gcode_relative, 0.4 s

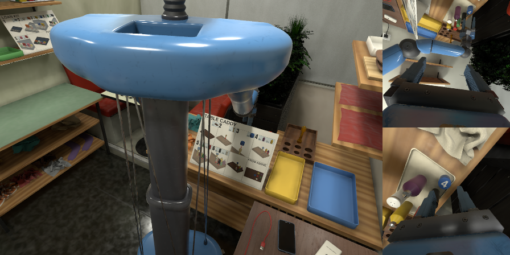R 633 -351 94, 0 -1 -100, 91 43 0, 52. L 511 -86 437, -3 -85 -53, 100 -4 0, 94. Base. Camera -698 -161 915, 82 12 -56, 16 -99 2

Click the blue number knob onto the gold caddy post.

T1 G91 G1 X-4.1 Y4.6 Z-18.2
